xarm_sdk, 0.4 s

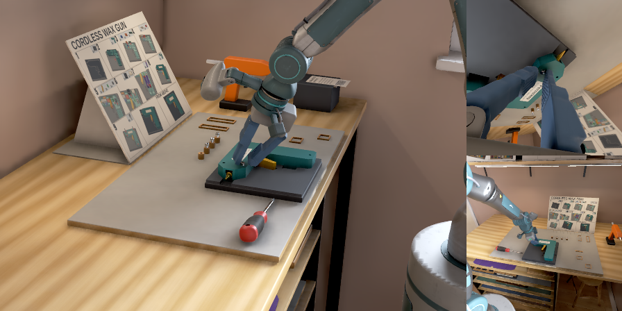R 533 -129 69, 39 -16 -91, 89 31 33, 13. Base. Camera 201 1349 628, 22 -91 -35, -97 -25 5
arm.set_servo_cartesian([532.7, -128.8, 68.6, 160.3, 15.4, 103.9])
arm.set_gripper_position(123)
base.move(0.0, 0.0, 0.0)

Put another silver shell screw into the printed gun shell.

arm.set_servo_cartesian([533.4, -128.4, 76.3, 160.3, 15.5, 103.8])
base.move(0.0, 0.1, 0.0)
